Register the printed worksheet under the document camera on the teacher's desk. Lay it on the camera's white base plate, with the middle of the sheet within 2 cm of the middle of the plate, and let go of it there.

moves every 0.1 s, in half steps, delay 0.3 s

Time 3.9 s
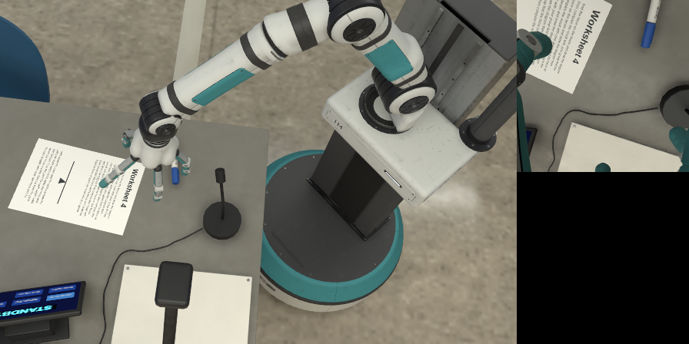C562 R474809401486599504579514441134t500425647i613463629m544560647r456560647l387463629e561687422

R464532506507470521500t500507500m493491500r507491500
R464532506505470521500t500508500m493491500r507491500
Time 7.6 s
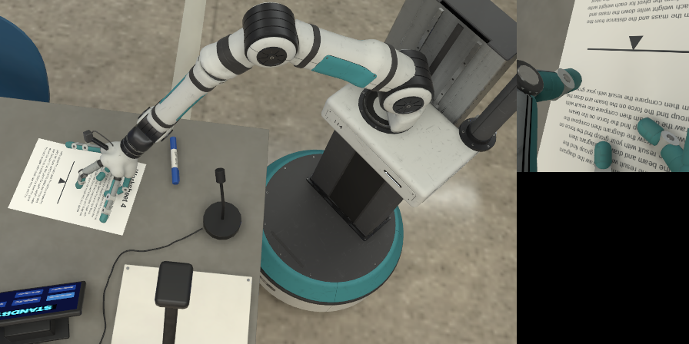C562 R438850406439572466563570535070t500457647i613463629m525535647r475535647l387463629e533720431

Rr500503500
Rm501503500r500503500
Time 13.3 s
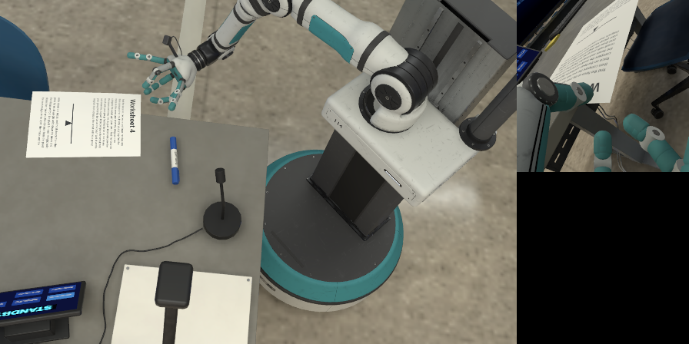C562 R466861487421517441520598502040t500472647i613464629m517523646r483523647l387464629e547758496

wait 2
R499500498
hold
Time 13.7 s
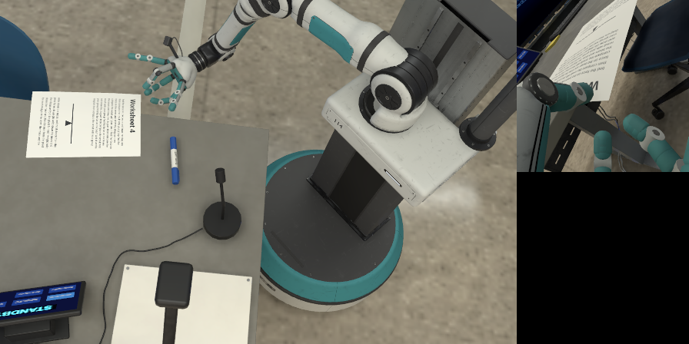C562 R466861487421517441520598502040t500472647i613464629m517523646r483523647l387464629e547758496

hold
R501498497
hold
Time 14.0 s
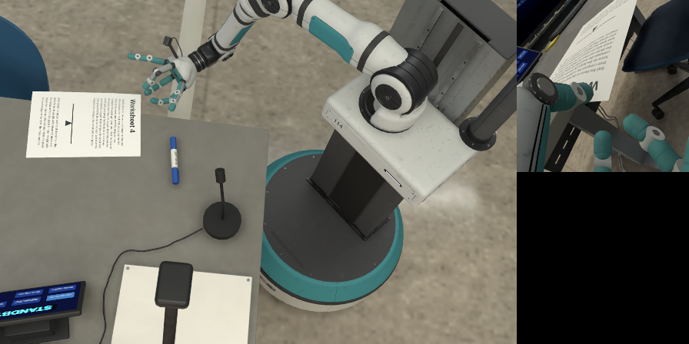C562 R466861487421517441520598502040t500472647i613464629m517523646r483523647l387464629e547758496

R493496492t500503500m498498500r502498500
R475492477t500504499m498497499r502497499
R461490465t500501500m500499500r500499500
R453492461t500501500m499499500r501499500
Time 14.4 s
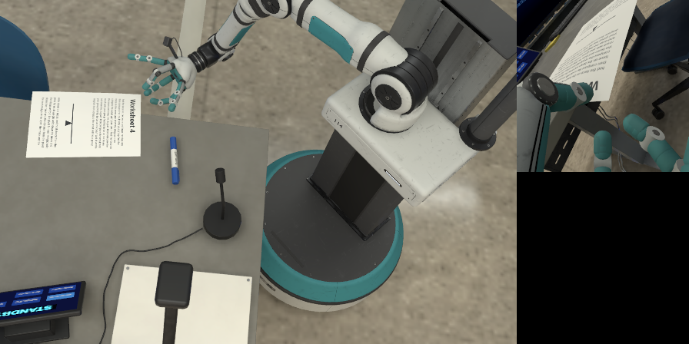C562 R465861487421517441520598502040t500472647i613464629m516523646r483523647l387464629e547758496

R456496464t500506497i497501503m497495498r504495498l503501503
R465498472t500501500i500499500m499500500r501500500l500499500
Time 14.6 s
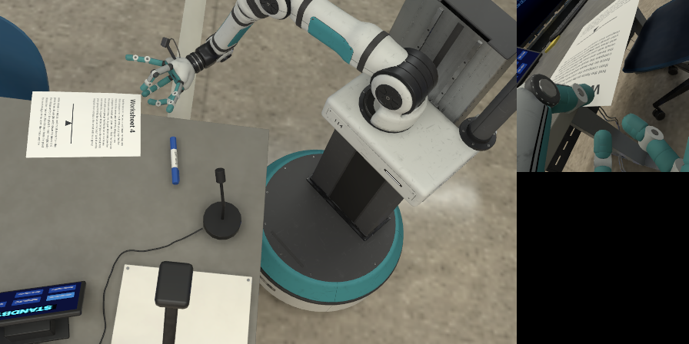C562 R462861484421517441520598502035t500475646i613464629m515521646r485521646l387464629e544758493

R477498482t500499501i501500499m500500501r500500501l499500499
hold
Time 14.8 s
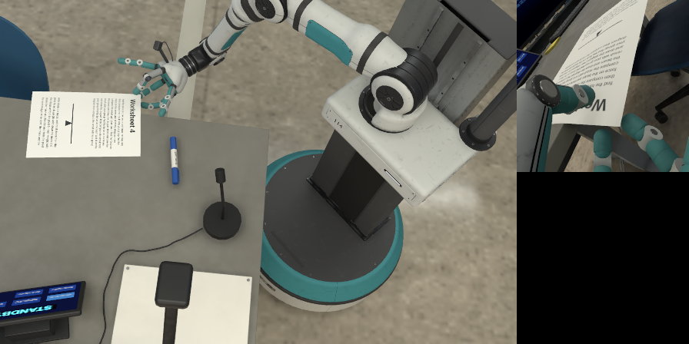C562 R457860480421517441520598502035t500475646i613464629m515521646r485521646l387464629e542758490

R499498498
hold
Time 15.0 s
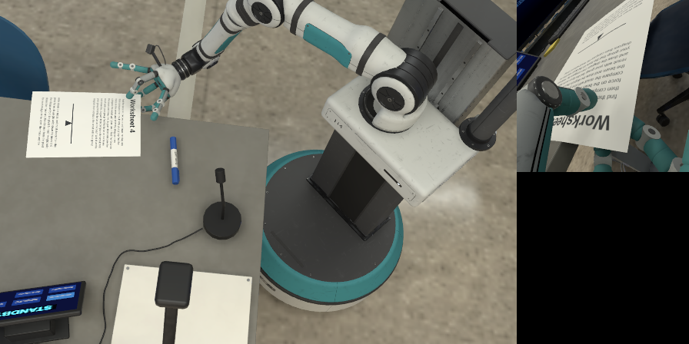C562 R453860477421517441520598502030t500477645i612463630m514519646r487519646l388463630e540759488

hold
Rt500503500m498497500r502497500
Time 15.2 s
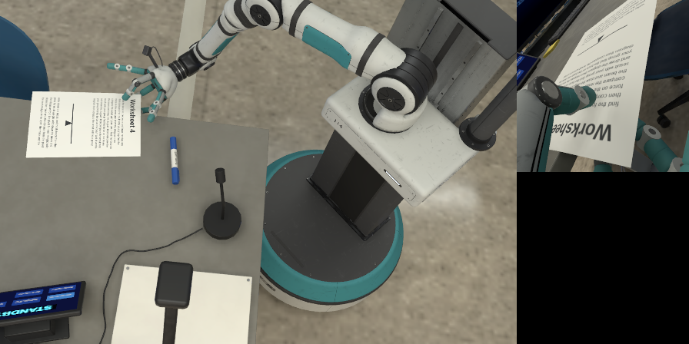C562 R452860477421517441520598502033t500476646i613464629m515520647r486520647l387464629e540759488

R502496499t500505500m497495500r503495500
Rt500505500m497495500r504495500
R502496499t500505500m496495499r504495499
R502494499t500505500m496495499r504495499
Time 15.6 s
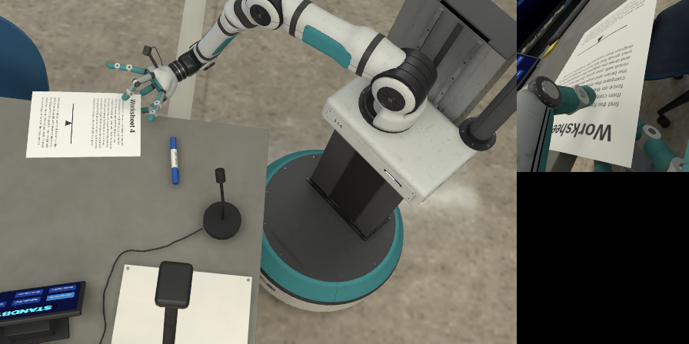C562 R452860477421517441520598502031t500477647i613464629m514519647r486519647l387464629e540759488

Rt500505500m496495500r503495500
Rt500505500m497496500r503496500
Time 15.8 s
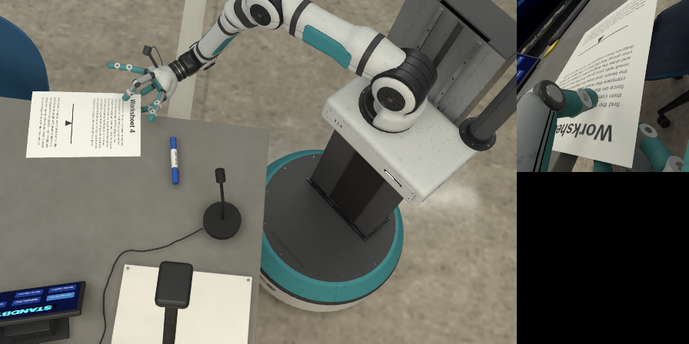C562 R452860477421517441520598502022t500481647i613464629m511515647r489515647l387464629e540758488

R502496499t500505500m497496500r503496500
R502494499t500505500m497495500r503495500
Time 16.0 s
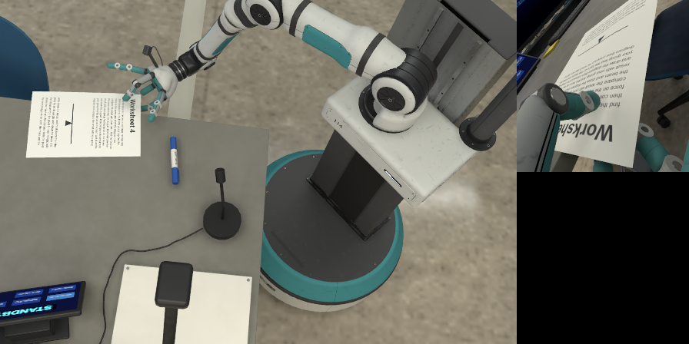C562 R452859477421517441520598502015t500484647i613464629m509512647r491512647l387464629e540758488

Rt500505500m497495500r503495500
R502496499t500505500m495494501r505494501
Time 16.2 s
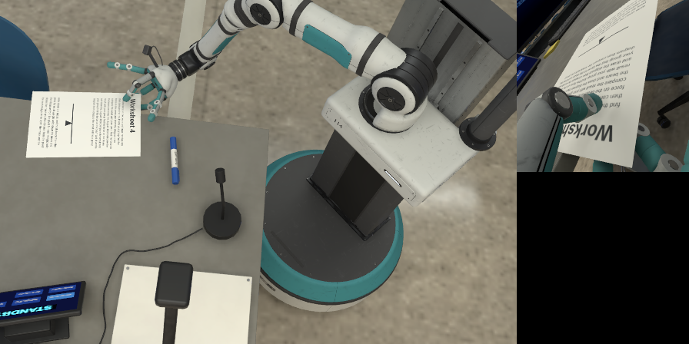C562 R452859477421517441520598502009t500487647i613464629m508510647r493510647l387464629e540758488

R502496499t500505500m494494501r506494501
Rt500506499m494494499r506493499
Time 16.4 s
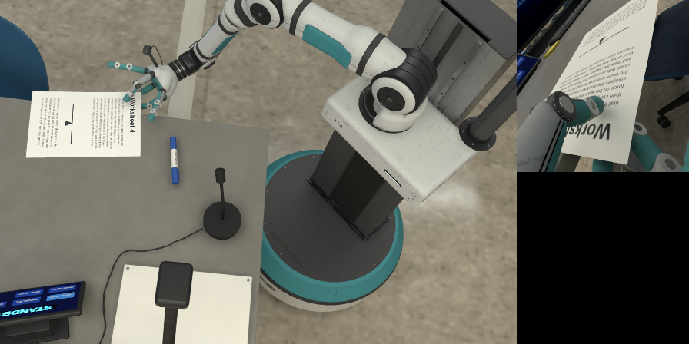C562 R452859477421517441520598502005t500490647i613464629m507508648r493508648l387464629e540757488

Rt500509499m494493497r506493497
Rt500508497i499500501m495494497r505494497l501500501
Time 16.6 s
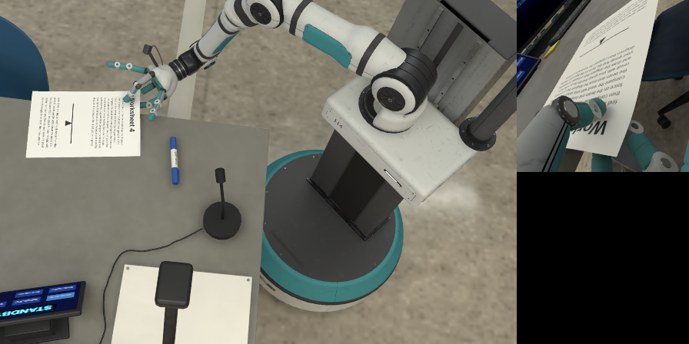C562 R452859477421517441520598502002t500491648i613464629m506507650r494507650l387464629e540757488

Rt500511493i496501503m492490494r508490494l504501503
Rt500514491i494502505m489486492r510487492l506502505
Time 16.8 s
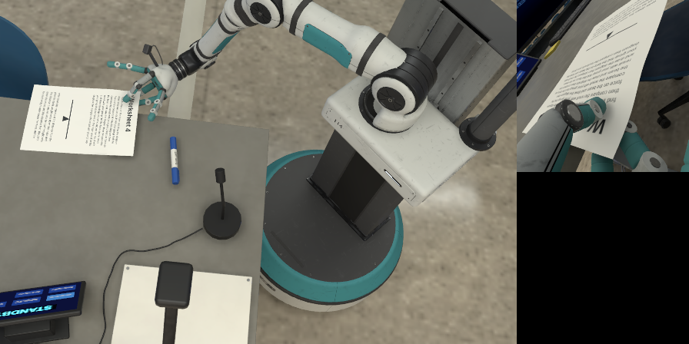C562 R452859477421517441520598502002t500492650i613464629m506507651r494507651l387464629e540757488

Ri494502505l506502505
Ri494502505l506502505
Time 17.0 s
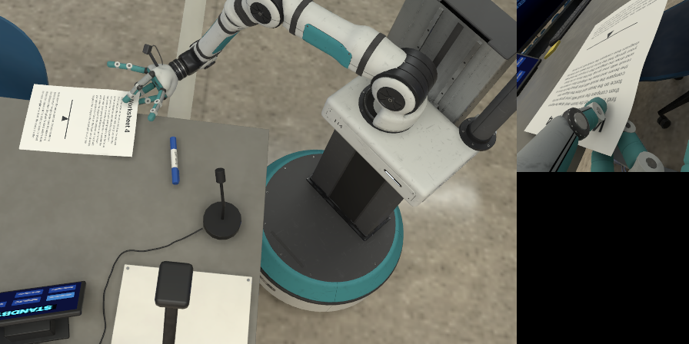C562 R452859477421517441520598502001t500492650i612464630m506507651r495506651l388464630e540757488

Ri494502505l506502505
Ri494502504l506502504
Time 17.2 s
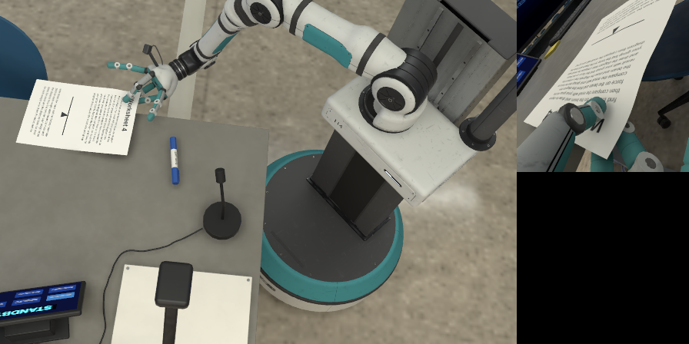C562 R452859477421517441520598502000t500491650i609465632m506506651r495505650l391465632e540757488

Ri494502504l506502504
R499494498i493502504l507502504
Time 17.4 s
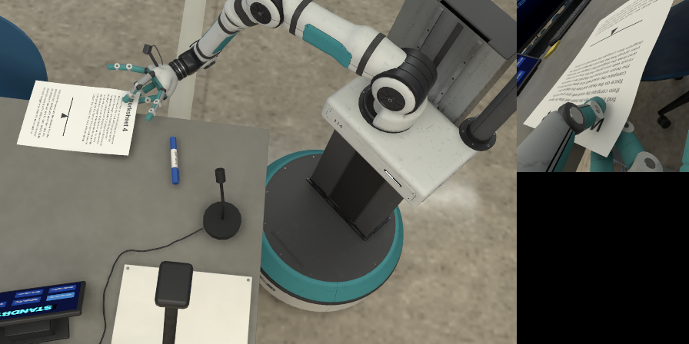C562 R452859477421517441520598502000t500491650i605466635m506506651r495505650l395466635e540757488

R499480498i493502504l507502504
R502460499i494502504l506502504
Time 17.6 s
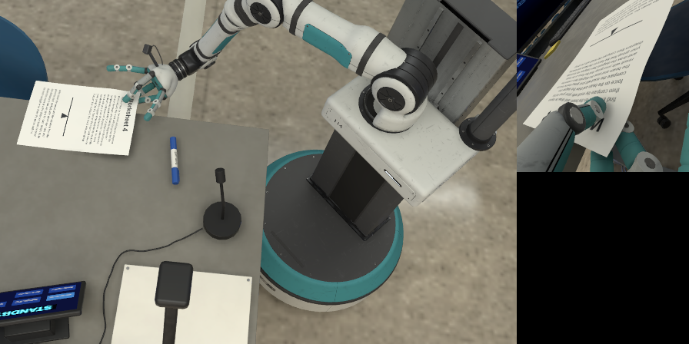C562 R452859477421517441520598502000t500491650i602467638m506506651r495505650l398467638e540757488

R503440497i495501503l505501503
R503424491503498501500i495501503l505501503
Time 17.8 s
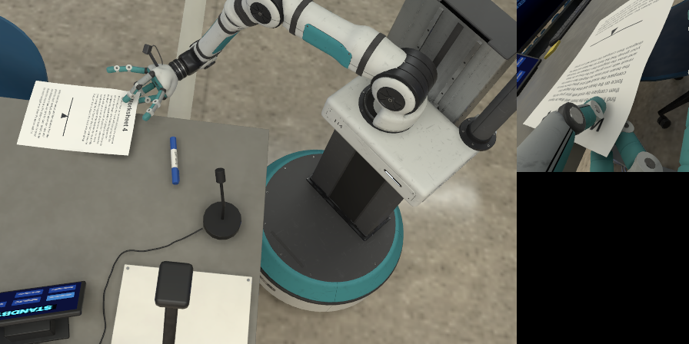C562 R452858477421517441520598502000t500491650i598469640m506506651r495505650l402469640e540756488

R505412477i495501502l505501502
R507404466501496502500
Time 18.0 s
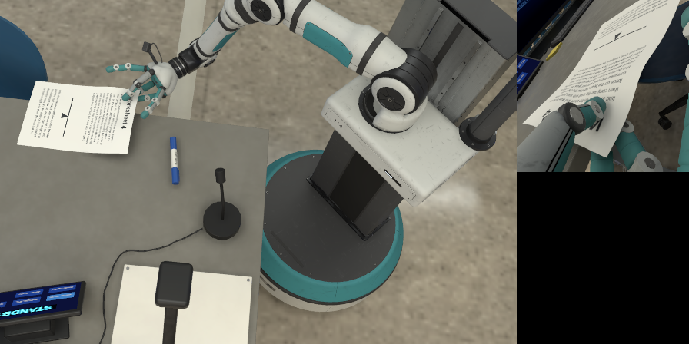C562 R452851476421517441520598502000t500491650i594470643m506506651r495505650l406470643e540749487

R510402454501496502500
R511404450501494502500
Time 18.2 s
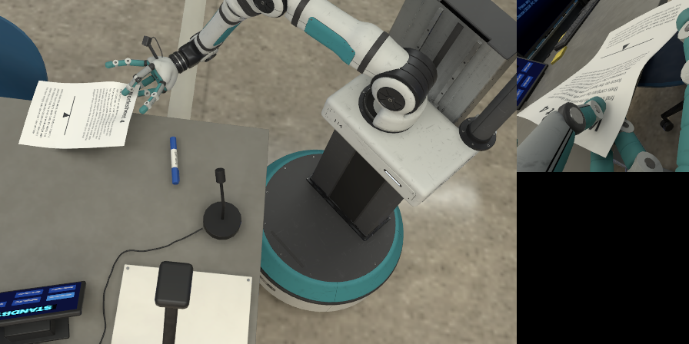C562 R453842474421518441520598503000t500491650i591470644m506506651r495505650l409470644e541740486

R512406447501494502500
R512408447501494502500
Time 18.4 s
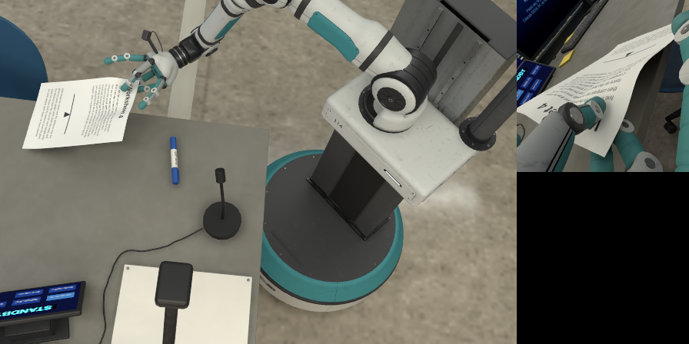C562 R453834471422517440519598503000t500491650i589471645m506506651r495505650l411471645e542730483

R512408447501494502500
R510406448501494502500
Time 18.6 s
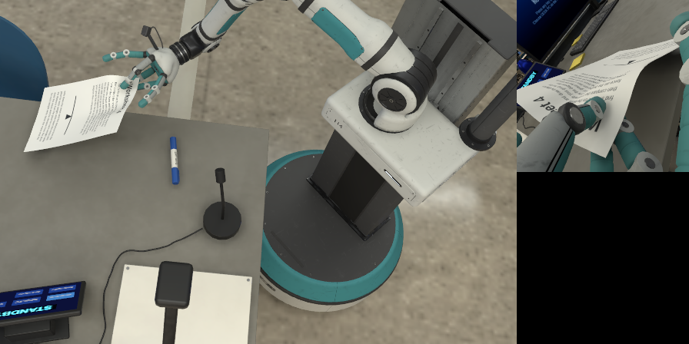C562 R455824465423517439519598504000t500491650i589471645m506506651r495505650l411471645e544720479

R512406447501494502500
R512408447503494501500
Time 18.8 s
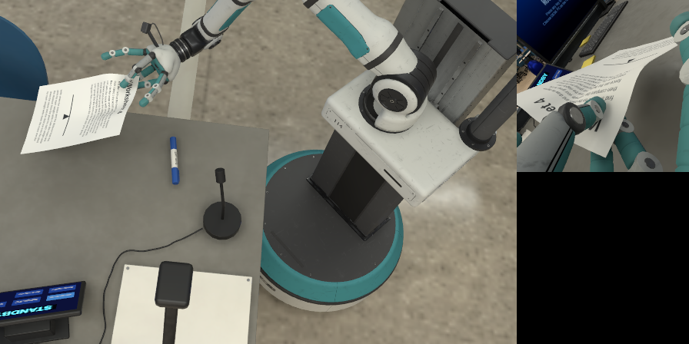C562 R456814460424517437518598505000t500491650i589471645m506506651r495505650l411471645e547711474

R511414452503494501500
R511420456501494502500
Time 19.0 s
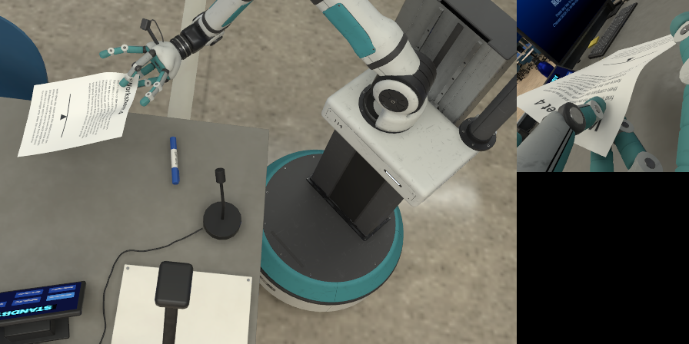C562 R457803454425517436518598506000t500491650i589471645m506506651r495505650l411471645e551703469

R509434463501496502500
R508448472
